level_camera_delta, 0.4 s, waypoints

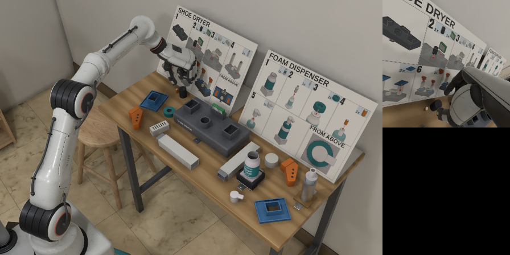R -69 1079 1302, 0 100 0, 99 0 10, 24, tips 21 35 177, 22 98 178, 9 61 106, -14 57 94, -31 56 85. Base. Camera 1966, -2 72 69, 100 3 0

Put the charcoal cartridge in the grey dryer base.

R499541501500501500501t500500500i500500500m500500500r500500500l500499500 B500500500
